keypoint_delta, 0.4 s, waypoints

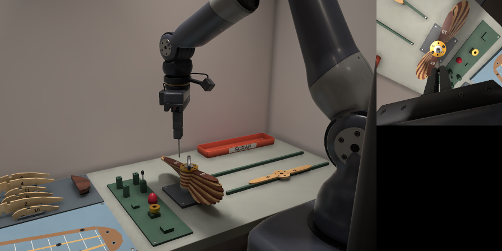R -28 303 886, 0 100 0, -16 0 -99, 6. Base. Camera 476, 0 30 95, 100 0 0

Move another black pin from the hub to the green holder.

R397496510508501491492501507 B500500500
